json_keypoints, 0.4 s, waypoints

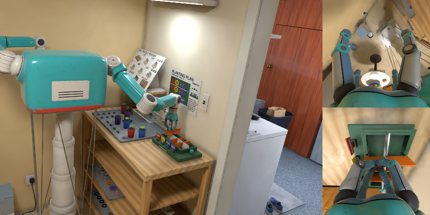R -137 -660 115, -1 2 -100, -69 -72 0, 2, tips 0 -8 122, 8 0 122, 0 8 123, -8 0 122. L 415 51 365, 0 0 -100, 0 -100 0, 126, tips 0 73 123, 73 0 123, 0 -73 123, -73 0 123. Base. Camera -1573 418 872, 78 -54 -32, -53 -84 12
{"right": {"points": [-135.3, -662.1, 234.7, -129.3, -652.2, 114.7, -144.6, -668.3, 114.7], "thumb": [0.0, -7.6, 122.3], "index": [8.3, 0.0, 122.1], "middle": [0.0, 8.0, 122.6], "ring": [-8.1, 0.0, 122.3]}, "left": {"points": [415.0, 51.1, 485.5, 414.6, -22.1, 365.6, 414.5, 124.0, 365.4], "thumb": [0.0, 72.7, 123.1], "index": [72.8, 0.0, 123.1], "middle": [0.0, -72.8, 123.1], "ring": [-72.8, 0.0, 123.1]}, "base": [0.0, 0.0, 0.000]}

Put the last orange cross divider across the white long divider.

{"right": {"points": [-135.5, -653.6, 230.9, -131.1, -651.5, 110.6, -144.9, -666.0, 111.5], "thumb": [0.0, 13.0, 107.6], "index": [-18.8, 0.0, 100.0], "middle": [-1.0, -21.0, 100.5], "ring": [20.5, 0.0, 99.6]}, "left": {"points": [415.1, 51.0, 485.5, 414.6, -22.2, 365.6, 414.5, 123.9, 365.4]}, "base": [0.0, -0.1, 0.000]}
